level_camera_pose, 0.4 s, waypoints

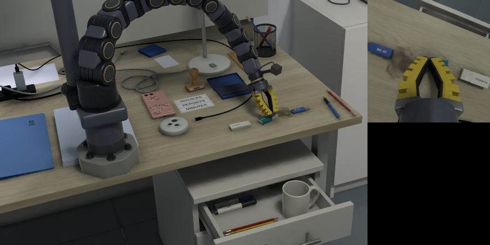R 190 878 1492, 32 81 -48, -84 1 -55, 0. Camera 1170, -4 52 85, 100 7 0
R547720623532581452416501445000

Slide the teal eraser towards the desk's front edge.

R547721623533581452417501444000
